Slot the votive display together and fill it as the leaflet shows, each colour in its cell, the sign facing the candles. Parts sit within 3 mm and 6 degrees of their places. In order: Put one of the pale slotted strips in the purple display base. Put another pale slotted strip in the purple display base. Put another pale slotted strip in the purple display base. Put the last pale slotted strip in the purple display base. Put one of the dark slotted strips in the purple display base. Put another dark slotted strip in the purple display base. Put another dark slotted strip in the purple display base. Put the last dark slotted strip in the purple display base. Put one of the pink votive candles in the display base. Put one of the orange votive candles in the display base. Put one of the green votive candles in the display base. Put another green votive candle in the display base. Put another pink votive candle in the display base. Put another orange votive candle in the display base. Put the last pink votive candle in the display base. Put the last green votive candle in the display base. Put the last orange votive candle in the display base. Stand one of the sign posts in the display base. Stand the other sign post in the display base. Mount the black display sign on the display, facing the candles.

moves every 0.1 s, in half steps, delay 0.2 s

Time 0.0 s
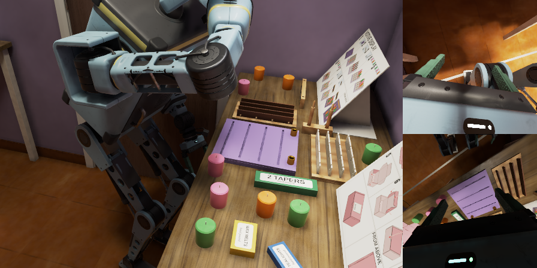C533 R520605496499600500551500586110e507574423 L505740545536584459434492426110e446641609

hold
R500496500 L501496499
R500484500e500492503 L501486499e500488500
R499470501e500480506 L501472499e500476503
R499458501499500499500e497468506 L504460498499500499500e499466504
R500450500e496460507 L504450498e496460504
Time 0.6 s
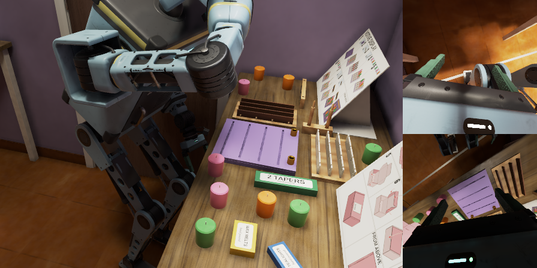C533 R520602496500600500551500586110e507573423 L506737545536584459434492426110e446640609

R500444500e493454505 L504444498e496458504
R500450500e492456503 L501452499e496460504
R499458499499500499500e490458502 L501458499e497464503
R500458500e490456502 L501460499e497464503
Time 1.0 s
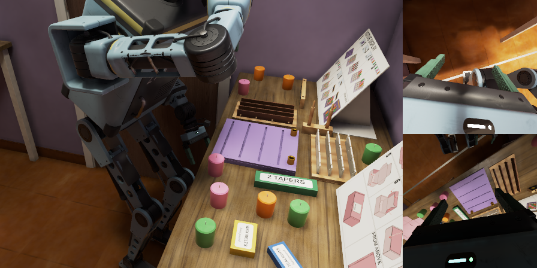C533 R520591496500600500551500586110e506565425 L507726544537583458434492426110e446632610

R500458500e487456502 L501458499499500499500e497464503
R500458500e486454501 L501460499e497466503
R500462500e486458501 L501462499e497468503
R499460501e485458502 L500460500e499468504
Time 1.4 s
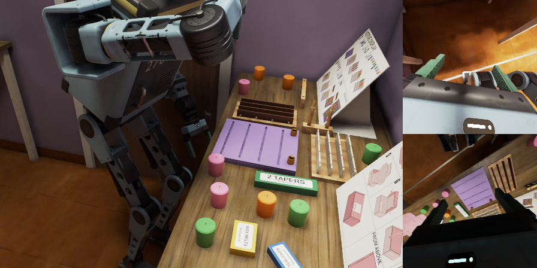C533 R520581496501600499551500586110e503552426 L507716544537583458434492426110e445623610

R499460501e482456502 L499460501e497466506
R500462500e479456502 L497460503e495468506
R501470499501500501500e477464501 L494468503501500501500e495472506
R503482497e476474500 L492480506503500503500e499478504
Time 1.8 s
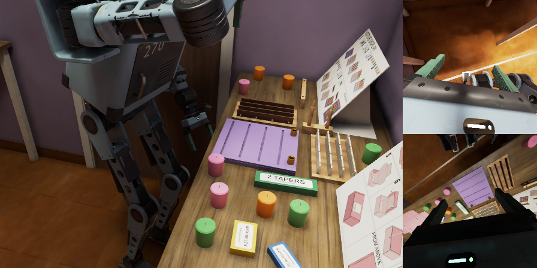C533 R520572496501600499551500586110e500543426 L507707544537583458434492426110e444616612

R504496498501500501500e484490499 L492494506
L493502505501500501500
R500506500
hold
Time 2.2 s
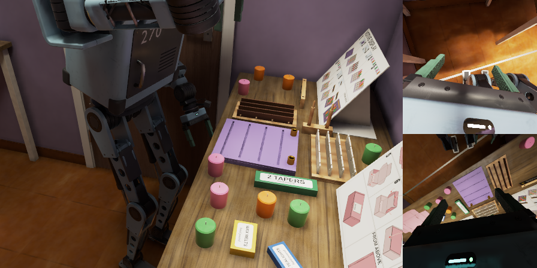C533 R520571496499600500551500586110e496539426 L505705545536584459434492426110e444612612

hold
R501502484500506500497e488488483 L501498499
R504508466500516500491e475476466
R506514446500526500500e461466451
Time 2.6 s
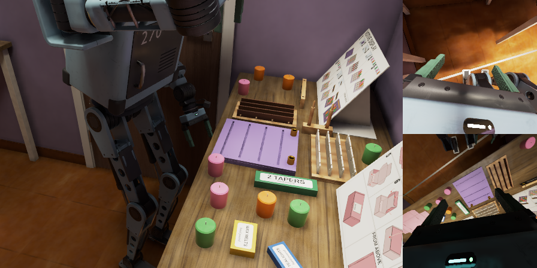C533 R520571495499600500553500585107e496539425 L505705545536584459434492426110e443612612

R509520432500532500494e453466442
R511522423501536499500e451486441
R510522419500538500493e454506444
R510522419500540500500
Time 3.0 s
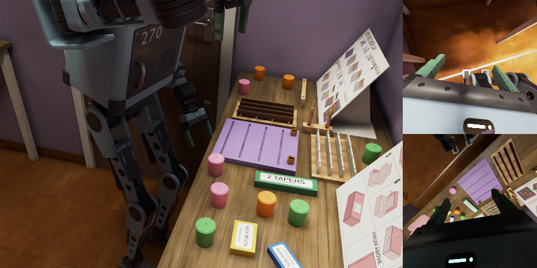C533 R522575484499600500568500574095e489534417 L505705545536584459434492426110e443612612

R511524417500540500494
R512524419500538500500
R511524420500538500494
R510524419500538500500
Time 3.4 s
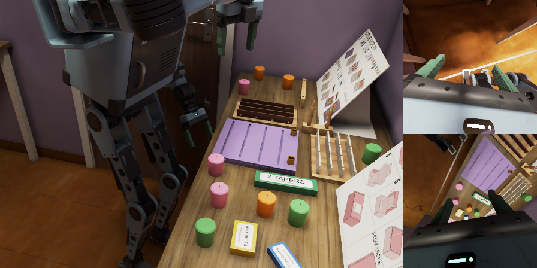C533 R525580466500600501586500551082e480537405 L505705545536584459434492426110e443612612

R510524419499538499493
R512524419499540499500
R512524419500540500494
R511524417500538500500
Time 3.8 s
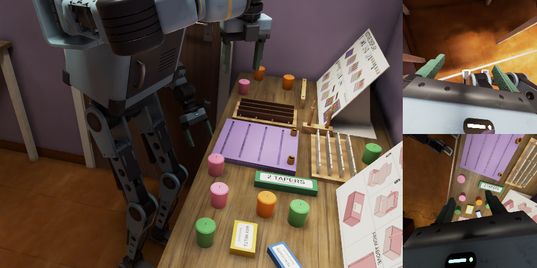C533 R527585449500600500597500524069e471541397 L505705545536584459434492426110e443612612

R510524419500538500493
R511522420499538499500e470506483
R511524420499538499494
R512522419500538500500
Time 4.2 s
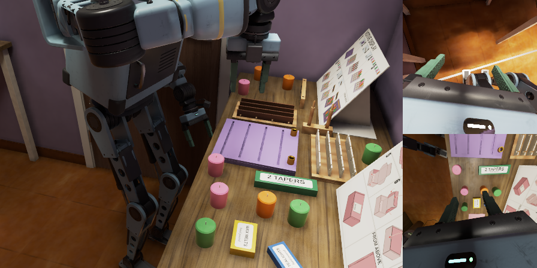C533 R530592429500600501600500492056e462545391 L505705545536584459434492426110e443612612

R511524417500538500493
R511524417500540500500
R510524419499540499494
R511524420499538499500
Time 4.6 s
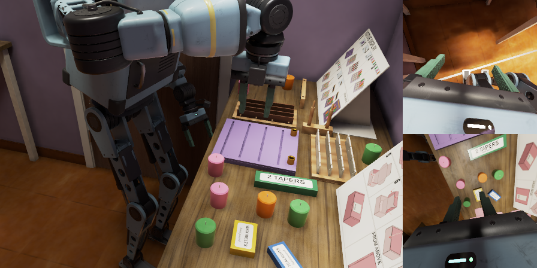C533 R532597411500600501593501463043e458548389 L505705545536584459434492426110e443612612

R511526420500538500493
R511526417500538500500
R512524419499538499495
R513522422499538499500
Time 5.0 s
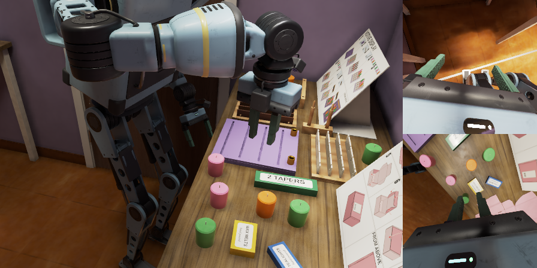C533 R535602396500600501581501441030e457550389 L505705545536584459434492426110e443612612

R510520427500534500497
R508516445500526500500
R506512462499518499500
R502506480497510500500
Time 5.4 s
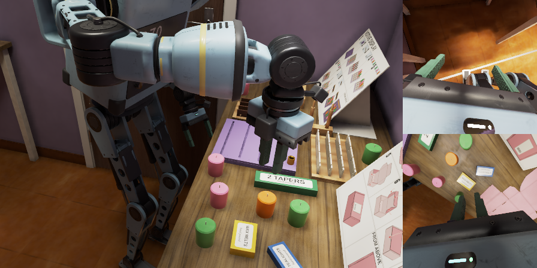C533 R537607380500600501563501422022e459552390 L505705545536584459434492426110e443612612

hold
hold
hold
hold
